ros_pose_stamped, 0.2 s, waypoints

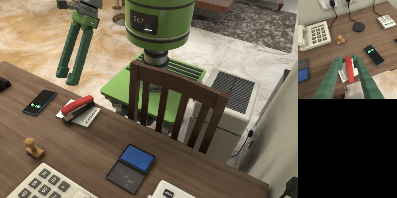R 637 -49 949, 53 -10 -84, -20 -98 -1, 40. Camera 1029 473 1429, -64 -32 -70, -49 87 4
pose: {position: {x: 0.6372, y: -0.0493, z: 0.9486}, orientation: {x: 0.955, y: -0.097, z: 0.281, w: 0.025}}
gripper: {position: 0.0399}

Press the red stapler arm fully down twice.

pose: {position: {x: 0.6224, y: -0.0465, z: 0.9711}, orientation: {x: 0.955, y: -0.101, z: 0.278, w: 0.028}}
gripper: {position: 0.0799}
